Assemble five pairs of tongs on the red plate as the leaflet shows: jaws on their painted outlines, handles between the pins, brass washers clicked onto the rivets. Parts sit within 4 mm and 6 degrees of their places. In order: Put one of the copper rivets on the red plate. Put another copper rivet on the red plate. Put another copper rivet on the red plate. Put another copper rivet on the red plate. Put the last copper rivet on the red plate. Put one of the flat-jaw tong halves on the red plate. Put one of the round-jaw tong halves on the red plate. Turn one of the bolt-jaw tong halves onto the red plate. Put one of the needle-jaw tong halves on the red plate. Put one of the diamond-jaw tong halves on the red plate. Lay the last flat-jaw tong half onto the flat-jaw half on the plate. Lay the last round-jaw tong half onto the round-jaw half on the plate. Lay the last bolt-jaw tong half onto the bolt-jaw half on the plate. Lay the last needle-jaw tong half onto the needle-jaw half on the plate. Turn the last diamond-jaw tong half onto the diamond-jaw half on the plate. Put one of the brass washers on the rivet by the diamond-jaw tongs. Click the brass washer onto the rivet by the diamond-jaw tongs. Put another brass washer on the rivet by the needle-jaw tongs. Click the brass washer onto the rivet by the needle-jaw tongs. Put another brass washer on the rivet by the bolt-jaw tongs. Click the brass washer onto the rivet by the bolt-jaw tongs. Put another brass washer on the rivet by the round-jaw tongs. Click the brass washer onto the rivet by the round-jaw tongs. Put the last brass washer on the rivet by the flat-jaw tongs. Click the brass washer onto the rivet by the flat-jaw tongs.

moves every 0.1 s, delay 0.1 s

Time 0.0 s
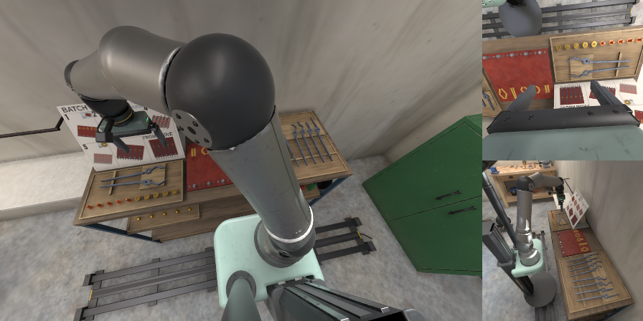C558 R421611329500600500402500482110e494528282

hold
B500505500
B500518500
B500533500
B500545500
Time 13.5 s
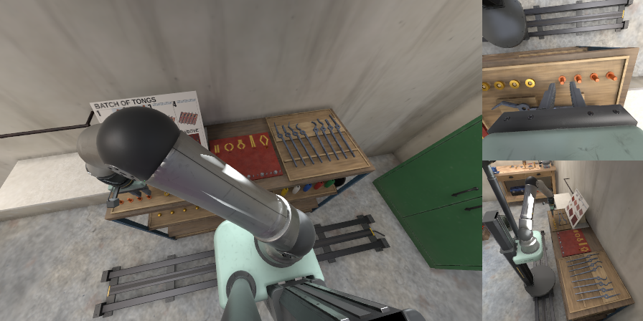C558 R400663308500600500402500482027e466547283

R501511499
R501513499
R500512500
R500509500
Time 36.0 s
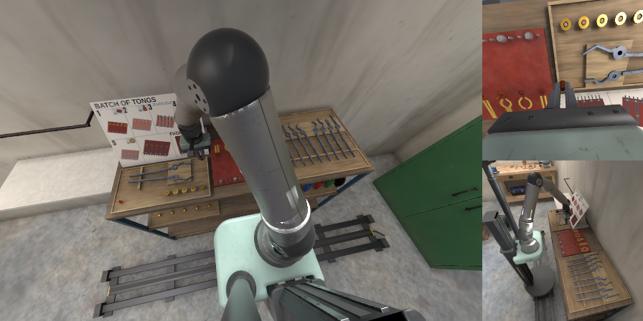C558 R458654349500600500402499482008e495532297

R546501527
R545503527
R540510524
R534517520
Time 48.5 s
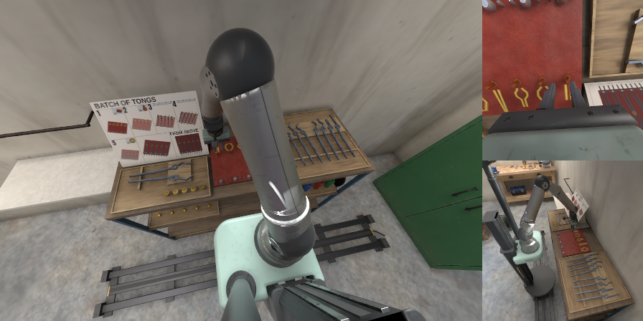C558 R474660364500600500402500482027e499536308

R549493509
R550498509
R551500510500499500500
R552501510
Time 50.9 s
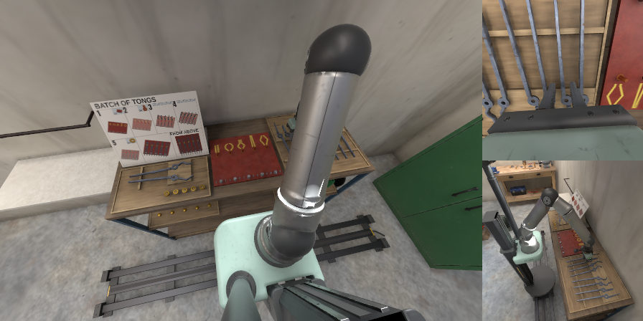C558 R567663381500600500403500476027e540540323

R500515501
R500510501
R499506500
hold
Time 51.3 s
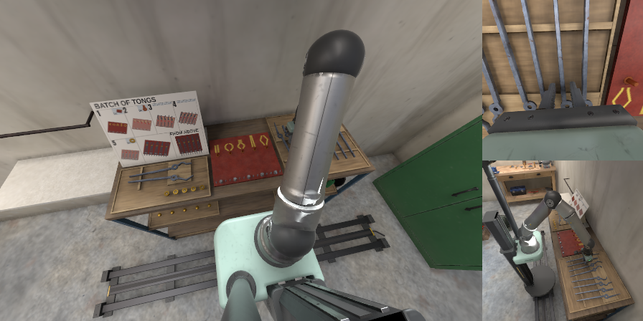C558 R567669381500600500403500476027e541543327

hold
R500500500500500500472
hold
hold
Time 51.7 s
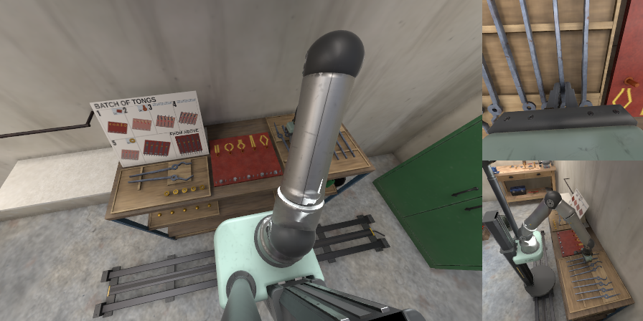C558 R567669381500600500403500476009e541543327

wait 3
R500493500
R498486499
R488478496
R476473492
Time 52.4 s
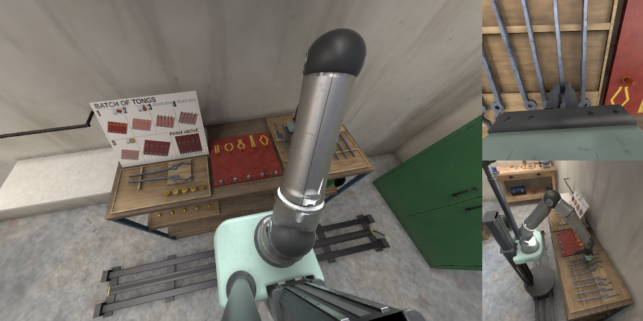C558 R566665381500600500403500476009e539540323

R464479488
R456490485
R452497484
R451499483
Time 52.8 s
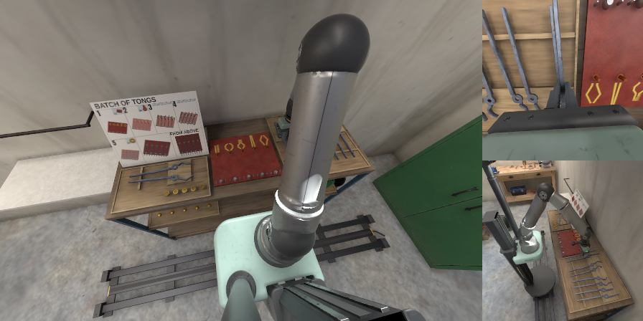C558 R552658376500600500403500476009e533535316

R451499483
R451499484
R451500483
R451500483e479496487
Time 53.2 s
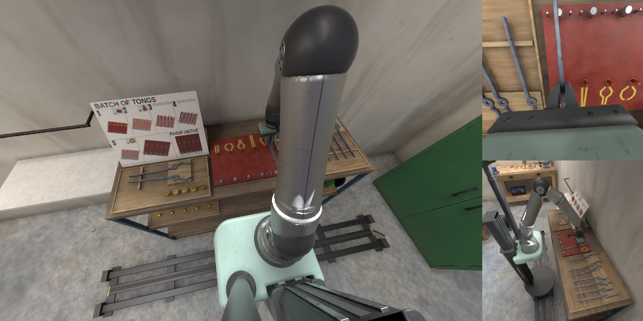C558 R530658369500600500403500476009e524531310

R451499483
R451499483
R452499484
R451500484
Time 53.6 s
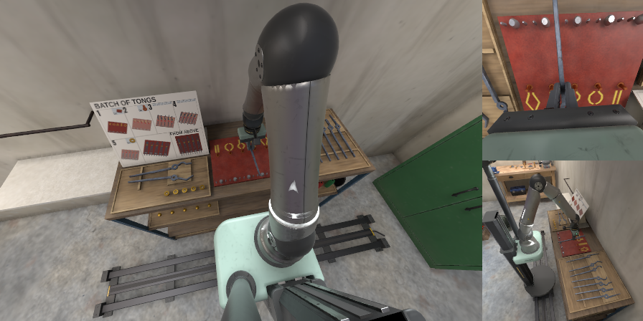C558 R508658362500600500403500476009e515529304

R451500483
R452501483
R455505485
R461510487
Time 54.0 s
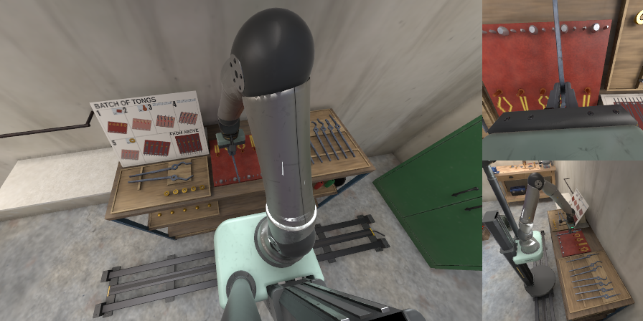C558 R486658354500600500403500476009e507530301

R475512492
R489511496
R496506499
hold
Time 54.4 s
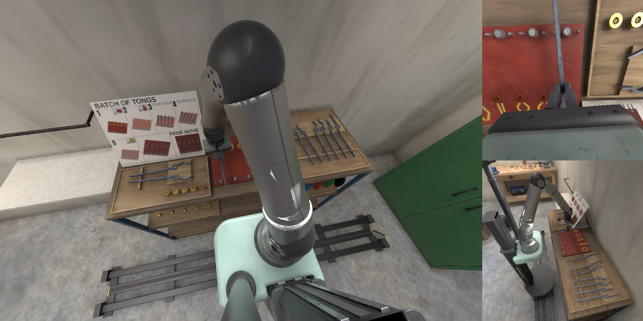C558 R474663351500600500403500476009e500532302

hold
hold
R501503500
R500507500
R500507500
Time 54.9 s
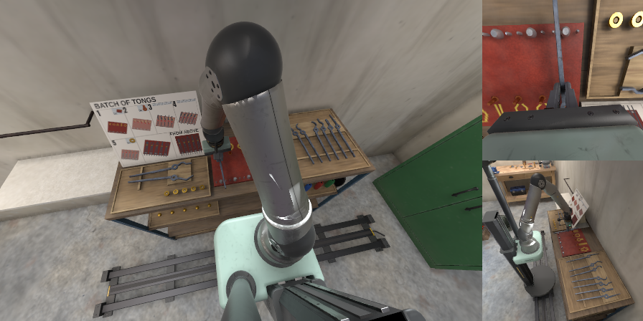C558 R474664350500600500403500476009e500533303

R500506500
R500508499
R500510500
R500509500
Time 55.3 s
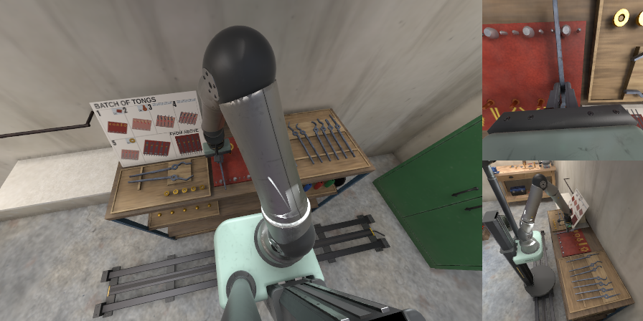C558 R474668350500600500403500476009e498535305

R501507500
R501504500
R500502500
hold
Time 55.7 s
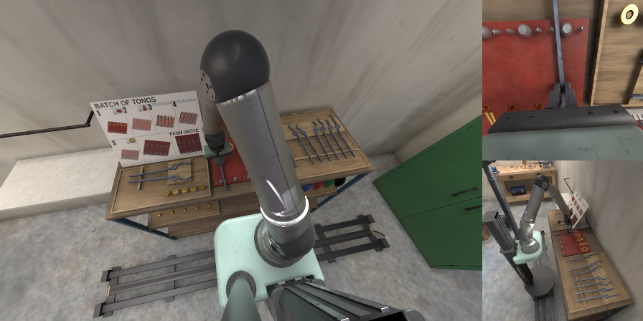C558 R474671350500600500403500476009e497536307

hold
R500500500500500500519
hold
hold
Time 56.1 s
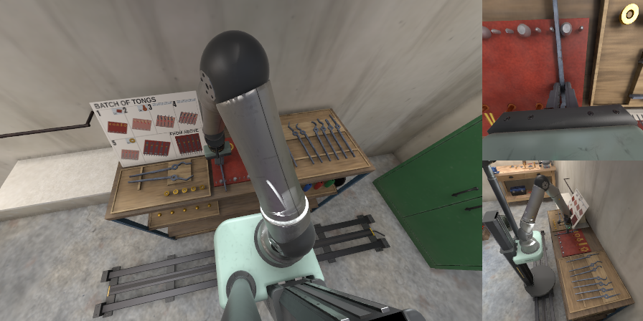C558 R474671350500600500403500476022e497536307

hold
R500499500
R500493500
R501486501
R507475502
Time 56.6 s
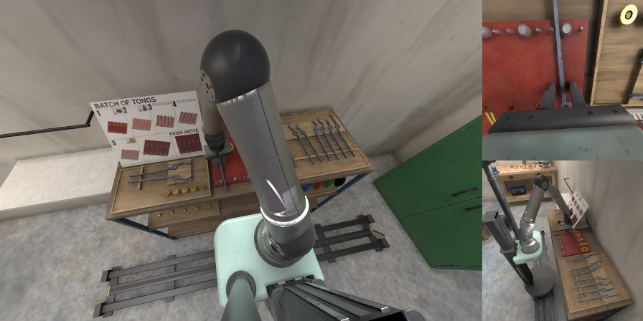C558 R474670350500600500403500476028e497536306

R516468505
R531473509
R542484513
R548493515
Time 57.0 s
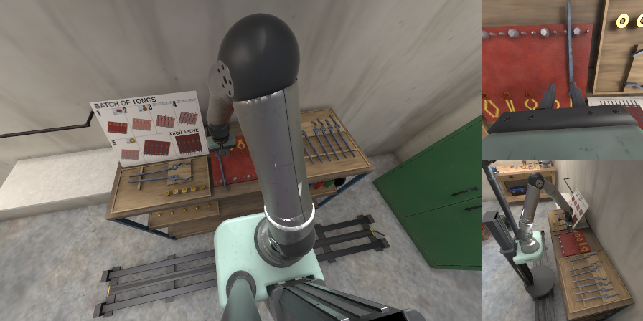C558 R482658353500600500403500476028e506530300

R550498516
R550500516
R549500515
R549500515
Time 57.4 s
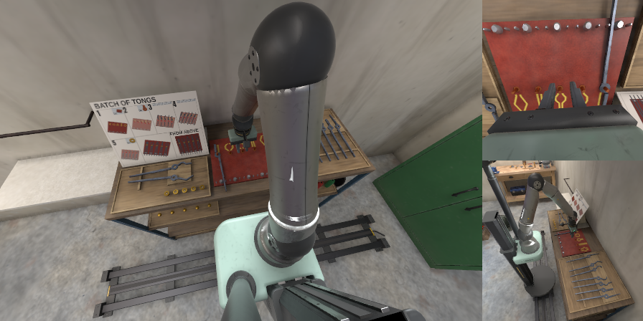C558 R504657359500600500403500476028e515529302

R550500516
R550500516
R550500516
R549500515e514506513
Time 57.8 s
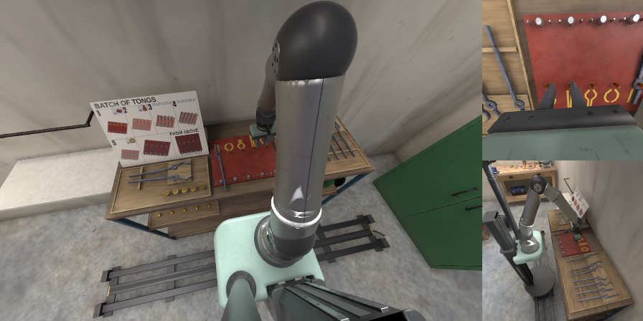C558 R529656367500600500403500476028e525530308

R549500516
R549500516
R550500515
R550500515
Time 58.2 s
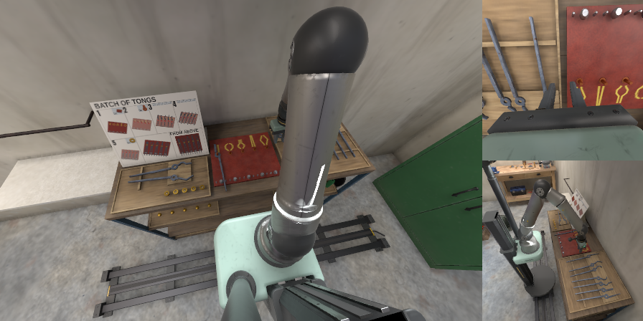C558 R548656373500600500403500476028e530533313

R550500516
R550501516
R548502515
R545504514
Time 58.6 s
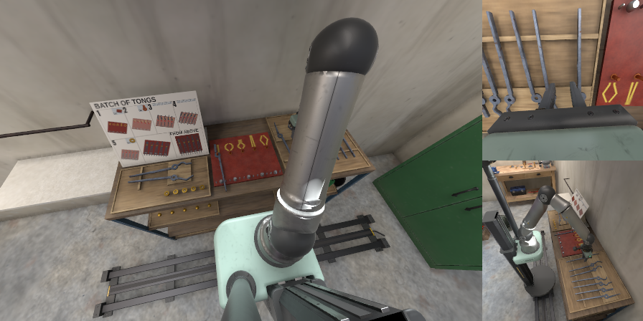C558 R570657380500600500403500476028e540538320

R540507513
R527510509
R513511504
R504506502
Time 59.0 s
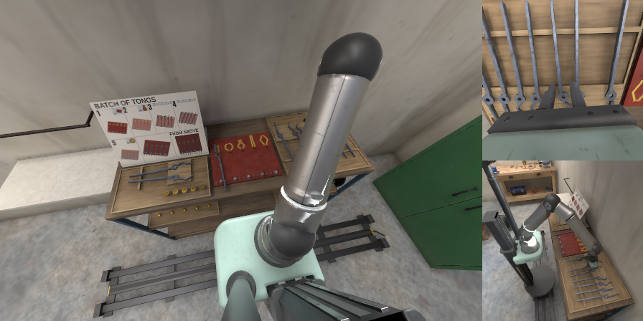C558 R587660385500600499403500476028e549544326

R501502501
R500500500
hold
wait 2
R499507500
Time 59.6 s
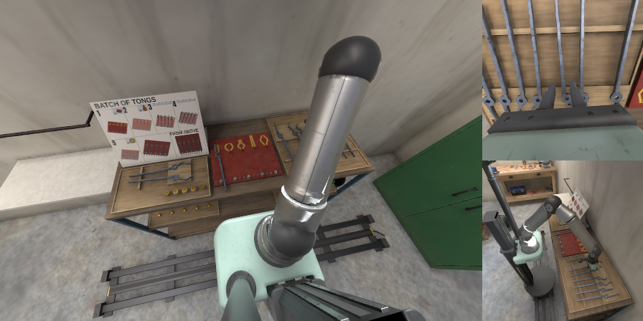C558 R589661386500600500403500476028e550545327

R499514500
R500516500
R500514500
R500510499
